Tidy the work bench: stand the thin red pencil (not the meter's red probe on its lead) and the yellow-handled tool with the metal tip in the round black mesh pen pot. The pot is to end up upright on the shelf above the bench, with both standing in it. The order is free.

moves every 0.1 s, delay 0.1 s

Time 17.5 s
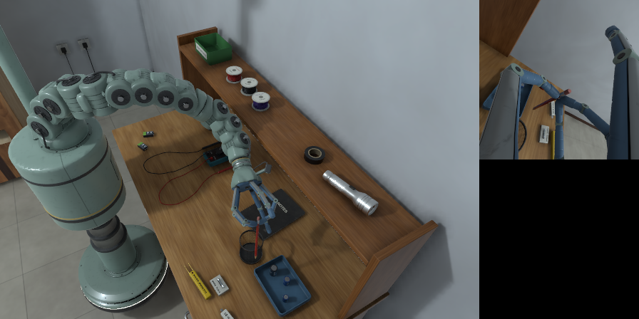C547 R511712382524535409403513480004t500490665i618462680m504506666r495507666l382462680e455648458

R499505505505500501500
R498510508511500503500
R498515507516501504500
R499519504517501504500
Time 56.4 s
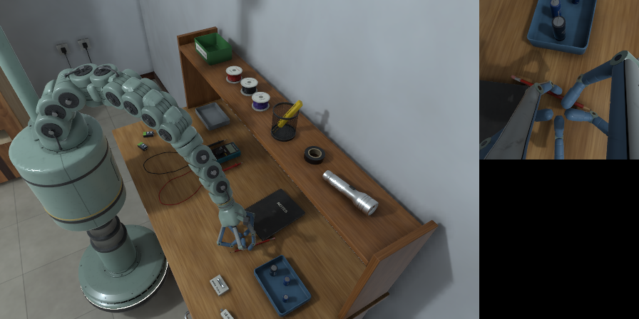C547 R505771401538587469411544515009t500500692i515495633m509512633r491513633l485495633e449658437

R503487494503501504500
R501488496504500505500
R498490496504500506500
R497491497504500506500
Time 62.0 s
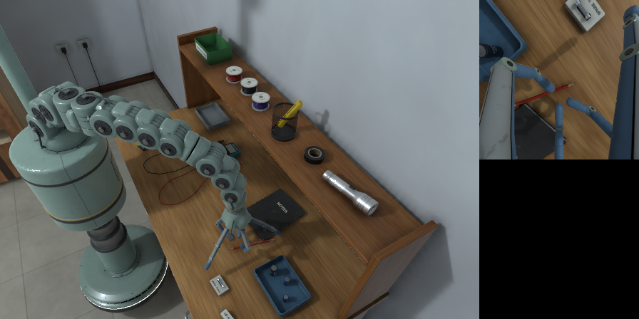C547 R496765401504600492456509589027t500478665i639455665m511515665r489515666l361455665e453654418

R498505500501509501500t500501500i499500500m500500501r500501500l500500501
R498505500501509501500t500501499i499500501m499499499r501499499l501500501
R499505500501509500500t500500501i501500499m500500501r499501500l499500500
R499508500500507500500
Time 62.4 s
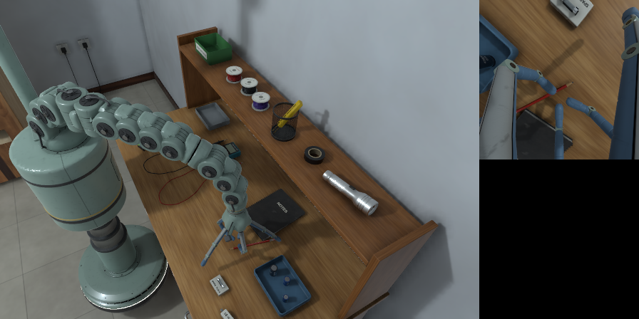C547 R495767401502600493468507595024t500482665i638455666m511515665r490514665l362455666e454657418

R499511500500504500500m500500501
R499511500500502500500
R500508499
R500505500
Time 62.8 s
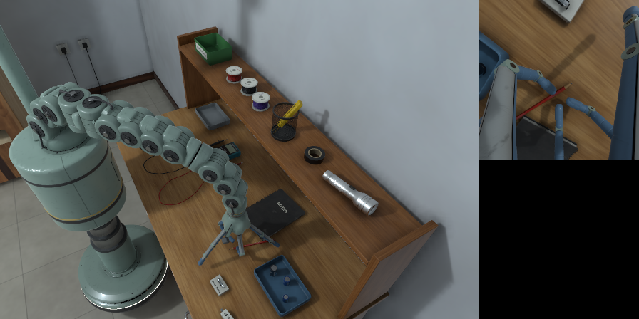C547 R494771401501600494475507597024t500482666i638455665m511515666r489515665l363455667e454661418

hold
hold
hold
R500502500t500501499m499499499
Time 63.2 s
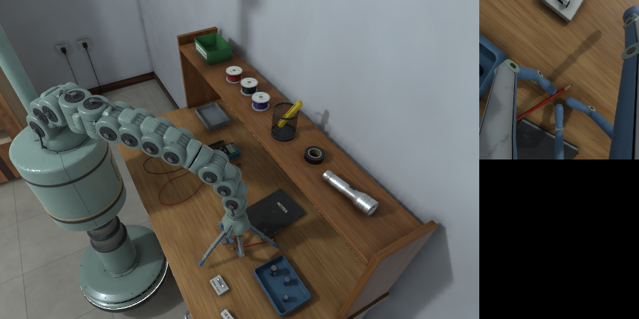C547 R494773401501600493475507597024t500482666i638455665m511515666r489515665l363456667e454662418

R501504500500501500500t500503498i495502505m498497498r501498499l502501501
R501505501t500501499i500500501m499499499r500500501l499500498
R500506501500501500500t500502499i496501503m499498499r501498499l500500499
R500507501i493502506l499500499
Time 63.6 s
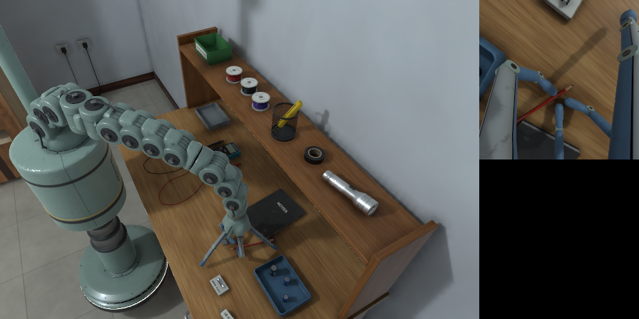C547 R495774401501600493476507597021t500484664i636456668m509513664r490514665l369457672e454663418

R500507500t500502500i491503507l501500501
R500506500t500499501i505498496m501501501r500500501l491497492
R500505500l492497492
R500505500t500499501r500500501l494498494
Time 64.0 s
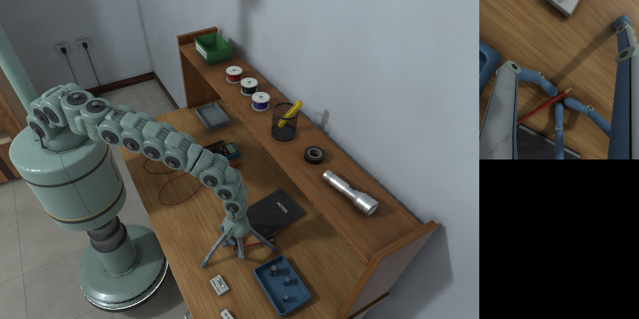C547 R495777401501600493477507597019t500484664i634456670m509513665r490513665l366456670e454666418

R501505500l497499497
R500500500
hold
Rr500500501
